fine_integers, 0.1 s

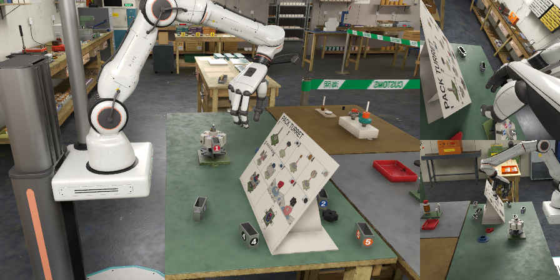R 541 63 1099, 4 5 -100, -78 -63 -6, 51, tips 21 31 176, 34 103 178, 9 103 178, -14 58 93, -31 56 84. Base. Camera 269 -1055 1489, 11 92 -38, 99 -11 1
54056,6306,109927,-27751,13274,-218,5078,2085,3051,17650,3372,10254,17781,927,10264,17779,-1389,5762,9294,-3051,5628,8364,0,0,0

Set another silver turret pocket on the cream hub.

57031,3222,112152,-28957,9787,-422,5052,2095,3051,17652,3371,10302,17780,925,10270,17775,-1394,5709,9339,-2978,5534,8409,3,-1,-1
